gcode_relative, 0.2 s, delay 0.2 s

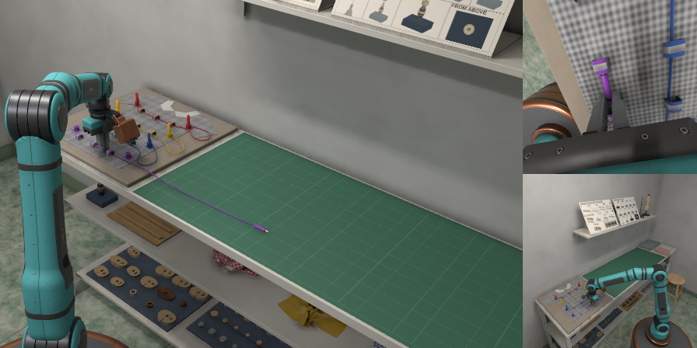R 480 529 35, 0 0 -100, 98 21 0, 9. Base. Camera -240 -1155 1054, 54 65 -53, 78 -62 4

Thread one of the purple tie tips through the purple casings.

G91 G1 X-1.5 Y7.0 Z0.1 A0.0 B0.0 C0.0 S0.0
